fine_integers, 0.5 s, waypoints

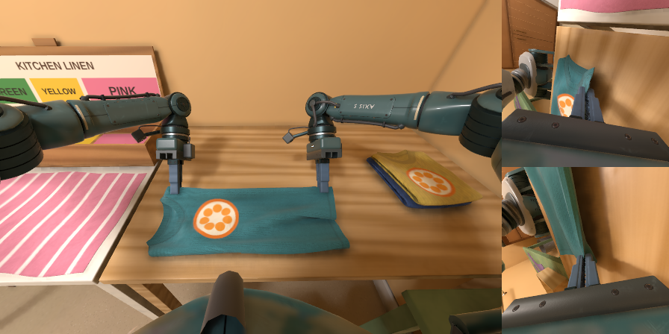R 418 -224 45, -67 5 -74, 74 -6 -67, 4. L 448 148 48, -67 5 -74, 74 -6 -67, 4. Base. Head -6 41. Camera 113 -8 401, 75 -7 -66, -10 -100 0
41794,-22402,4513,-18563,-17134,6646,372,44807,14777,4751,-18543,-17153,6589,421,0,0,0,-995,7214

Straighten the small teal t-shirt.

44168,-22651,3412,-18511,-17078,6701,555,47033,14613,3630,-18448,-17106,6552,438,-28,-1,0,-1069,7336
